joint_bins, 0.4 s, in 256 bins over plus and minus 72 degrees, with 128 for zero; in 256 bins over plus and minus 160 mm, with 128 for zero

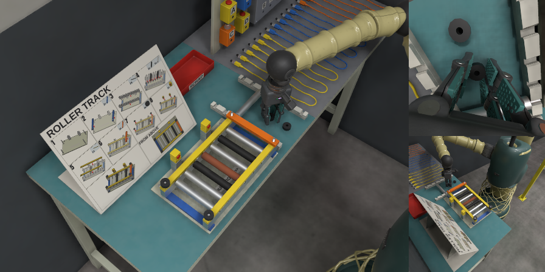R joints 115 55 77 116 -75 -90 -74, 649 -234 13, 1 0 -100, 73 68 1, 23. Torso joints 405. Base. Camera 424 652 1151, 27 -51 -82, -88 -47 0

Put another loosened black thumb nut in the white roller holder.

128 128 128 128 128 128 128 95 128 128 128 128
